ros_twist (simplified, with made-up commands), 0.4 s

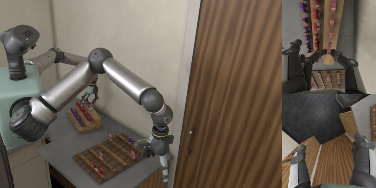R 501 -451 1297, 0 0 -100, 0 100 0, 126, tips 0 -75 145, 23 74 147, 0 74 147, -23 74 147. L 498 596 1025, -8 -1 -100, 99 13 -8, 5, tips 0 12 144, 23 -78 145, 0 -11 146, -23 -78 145. Base. Camera 101 -1130 2006, 38 81 -45, 92 -40 5

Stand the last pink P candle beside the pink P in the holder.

right_twist: {linear: {x: 0.000, y: 0.000, z: 0.000}, angular: {x: 0.00, y: 0.00, z: 0.00}}
right_gripper: {position: 0.126}
right_thumb: {thumb_x: 0.000, thumb_y: 0.000, thumb_z: 0.000}
right_index: {index_x: 0.000, index_y: 0.000, index_z: 0.000}
right_middle: {middle_x: 0.000, middle_y: 0.000, middle_z: 0.000}
right_ring: {ring_x: 0.000, ring_y: 0.000, ring_z: 0.000}
left_twist: {linear: {x: 0.003, y: -0.004, z: -0.001}, angular: {x: 0.00, y: 0.00, z: 0.00}}
left_gripper: {position: 0.000}
left_thumb: {thumb_x: 0.000, thumb_y: 0.000, thumb_z: 0.000}
left_index: {index_x: 0.000, index_y: 0.000, index_z: 0.000}
left_middle: {middle_x: 0.000, middle_y: 0.000, middle_z: 0.000}
left_ring: {ring_x: 0.000, ring_y: 0.000, ring_z: 0.000}
cmd_vel: {linear: {x: 0.000, y: 0.000}, angular: {z: 0.000}}
